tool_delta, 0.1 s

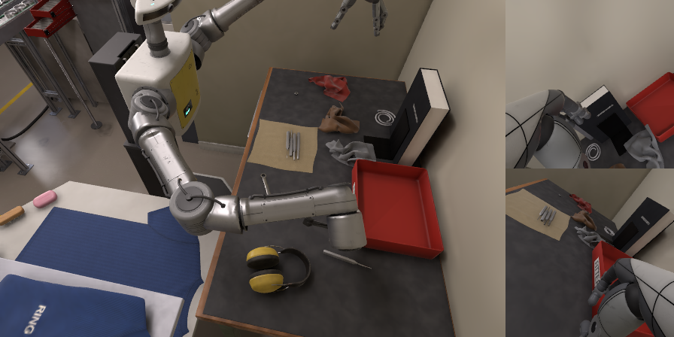R 238 787 394, 0 100 2, 49 -1 87, 13, tips 16 30 122, 18 71 124, 7 47 80, -11 43 71. L 296 412 848, 0 100 0, -98 0 21, 104, tips 9 10 133, 25 -112 135, 6 -113 135, -11 -113 131. Base. Camera 1820, -1 78 62, 100 1 0

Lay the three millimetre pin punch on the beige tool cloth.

R478481515502499490499t500500500i500500500m500500499r500500499 L500500500500500500500 B500500500
